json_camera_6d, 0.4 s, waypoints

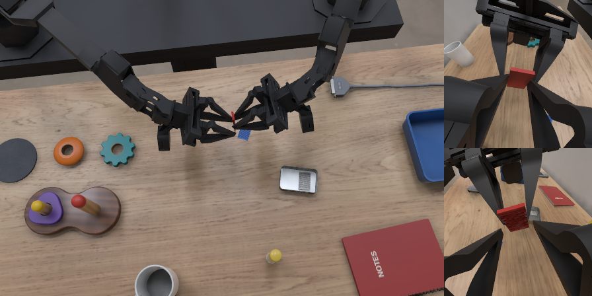R 15 -47 827, 89 27 37, 7 72 -69, 44. L 36 -58 814, -78 44 44, -2 -72 69, 27. Camera 894, -3 -34 -94
{"right": {"position": [0.015, -0.047, 0.827], "rotation": [0.453, -0.641, -0.620, 0.074, 0.720, -0.690], "gripper": 0.044}, "left": {"position": [0.036, -0.058, 0.814], "rotation": [-0.623, -0.534, -0.572, -0.015, -0.723, 0.691], "gripper": 0.027}}

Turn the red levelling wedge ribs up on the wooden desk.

{"right": {"position": [0.016, -0.045, 0.826], "rotation": [0.451, -0.642, -0.619, 0.072, 0.718, -0.692], "gripper": 0.017}, "left": {"position": [0.036, -0.058, 0.814], "rotation": [-0.623, -0.534, -0.572, -0.015, -0.723, 0.691], "gripper": 0.017}}
